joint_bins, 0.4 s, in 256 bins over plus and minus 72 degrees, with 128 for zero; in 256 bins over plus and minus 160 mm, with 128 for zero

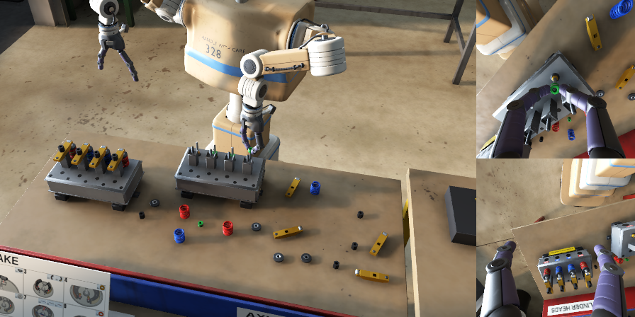R joints 143 43 -116 118 -84 37 69, 324 -306 299, 0 0 -100, 0 100 0, 126, tips 0 -74 146, 0 74 147. L joints 118 26 -113 126 -68 13 74, 312 194 159, 0 0 -100, 41 91 0, 11, tips 0 13 145, 0 -14 146. Torso joints 504. Base. Camera 1304 674 1142, -65 -34 -68, -47 88 1

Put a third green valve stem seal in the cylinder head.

128 128 128 128 128 128 128 255 128 128 128 128 128 128 119 126 124 126 130 118 127 0 128 128 128 128 128 128 128 128 128 128
